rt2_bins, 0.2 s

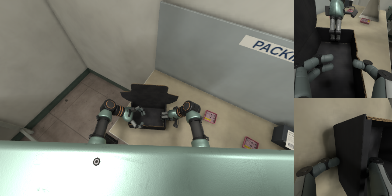R 389 -103 819, 3 52 -86, 4 86 52, 8, tips 0 -16 129, 12 9 133, -12 9 133. L 363 28 877, -6 -82 -57, -100 5 2, 42, tips 0 30 130, 12 -29 130, -12 -29 131. Base. Head 2 62. Camera 114 1 1629, 47 2 -88, 3 -100 0

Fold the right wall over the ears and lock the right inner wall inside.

0 128 128 129 146 127 128 255 128 128 128 128 127 127 128 128 127 128 128 128 128 128 128 169 128 128 128 128 128 128 128 128 128 128 128 128 128 128
